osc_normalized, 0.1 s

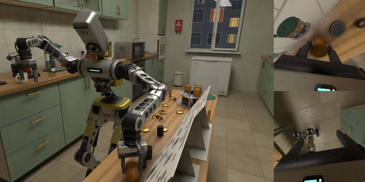R 335 -322 300, 0 0 -100, 0 -100 0, 110. L 510 455 44, 0 0 -100, 57 -82 0, 57. Base. Camera 1072 721 557, -88 -39 -29, -41 91 1

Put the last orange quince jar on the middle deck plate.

[0.000, 0.000, 0.000, 0.000, 0.000, 0.000, -1.00, 0.000, 0.000, 0.041, 0.000, 0.000, 0.000, 0.14, 0.000, 0.000, 0.000]
